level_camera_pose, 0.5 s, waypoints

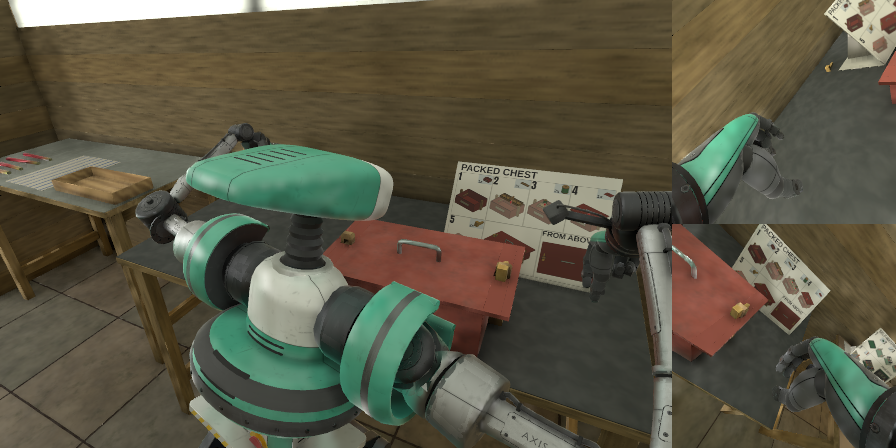R 411 444 563, 0 100 -1, 43 1 90, 20, tips 15 30 124, 24 65 125, 6 64 125, -10 40 66, -22 39 60. L -167 474 1236, 16 98 11, -83 20 -53, 47, tips 15 -4 124, 15 -89 126, 6 -44 74, -10 -40 66, -22 -39 60. Base. Camera 1499, -3 47 88, 100 6 0
R603611391500600499543501590020t500500500i500500500m500500500r500500500l500500500 L458619559516598511417520447047t500500500i500500500m500500500r500500500l500500500 B500500500

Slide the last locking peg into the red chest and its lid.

Lr500499500l500500501 B502597333
